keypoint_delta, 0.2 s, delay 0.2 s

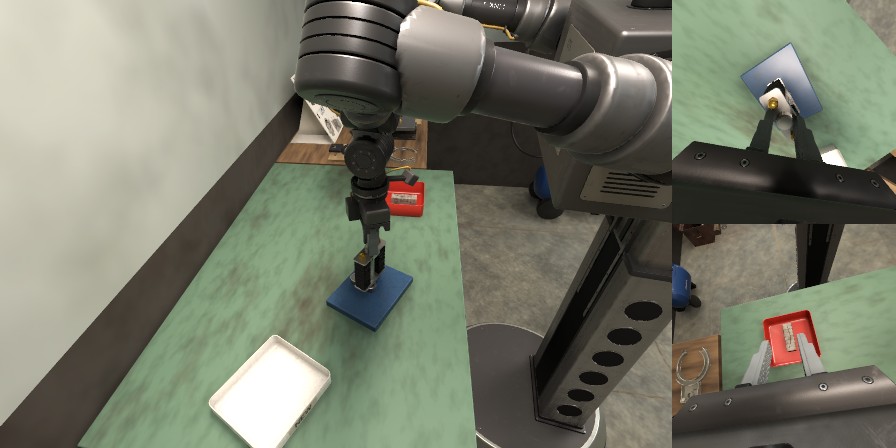R 116 458 908, 63 77 -13, -21 0 -98, 36. L 39 484 546, 0 100 0, 17 0 -99, 28. Camera 640, -4 62 79, 100 7 0

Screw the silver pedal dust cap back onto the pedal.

R500500500500500499500500499 L495464494501500500501500500
